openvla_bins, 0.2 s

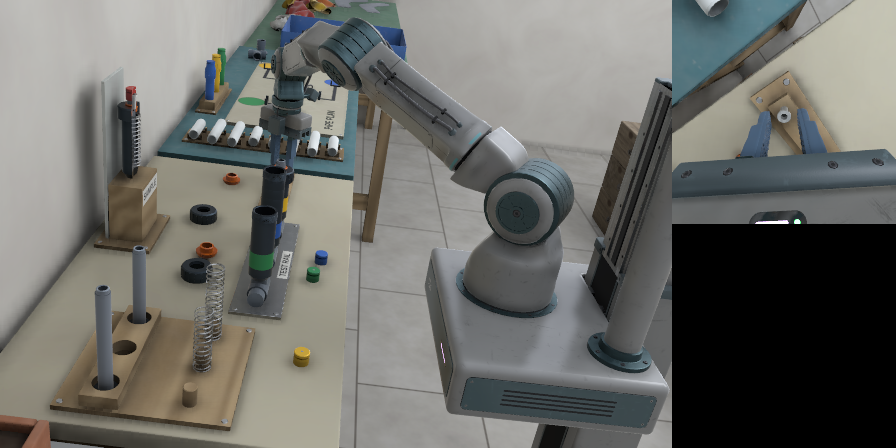R -123 -143 1622, -12 89 44, 85 32 -42, 29. Camera 1469, 12 -89 -44

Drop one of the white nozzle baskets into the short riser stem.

128 131 129 128 128 128 68
